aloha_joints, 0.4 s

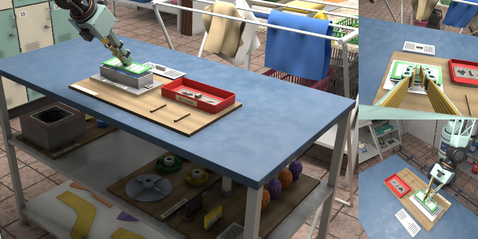R joints -30 45 111 63 -22 -38, 871 359 113, 63 -1 -78, 0 -100 2, 13. Torso joints 164. Camera -170 -772 645, 68 57 -45, 65 -76 0
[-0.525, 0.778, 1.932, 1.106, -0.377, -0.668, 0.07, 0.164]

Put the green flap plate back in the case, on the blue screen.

[-0.528, 0.786, 1.931, 1.098, -0.380, -0.655, 0.00, 0.164]
